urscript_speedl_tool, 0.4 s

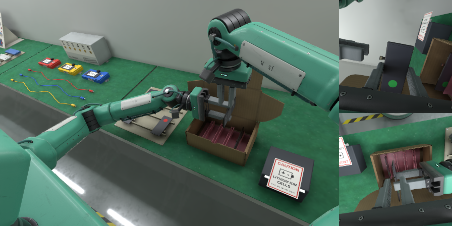R 100 411 448, 0 100 0, -86 0 51, 18. L 112 480 474, 85 0 -52, 0 100 -1, 46. Base. Camera 1449, -11 69 71, 99 16 0

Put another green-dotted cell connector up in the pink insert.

speedl(in_tool([0.018, -0.006, 0.060, -0.02, -0.02, 0.00]), a=5) # right
rq_move(214) # right
speedl(in_tool([0.000, 0.000, 0.000, 0.00, 0.00, 0.00]), a=5) # left
rq_move(157) # left
set_base([0.000, 0.000, 0.000])
